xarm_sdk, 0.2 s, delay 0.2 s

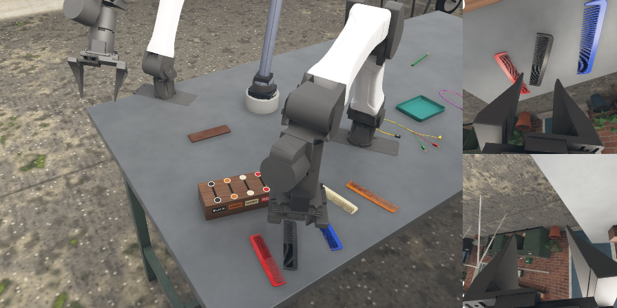R 317 -323 132, 60 14 -79, -48 85 -21, 75. L 452 217 61, 18 7 -98, -26 97 2, 48. Camera 942 286 612, -72 -29 -63, -38 92 1
right.set_servo_cartesian([317.3, -322.6, 131.6, -164.7, 35.4, -141.5])
right.set_gripper_position(850)
left.set_servo_cartesian([452.2, 217.4, 61.4, 178.9, 11.0, -165.4])
left.set_gripper_position(544)

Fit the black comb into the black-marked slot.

left.set_servo_cartesian([465.6, 223.1, 30.5, 180.0, 11.7, -163.9])
left.set_gripper_position(545)
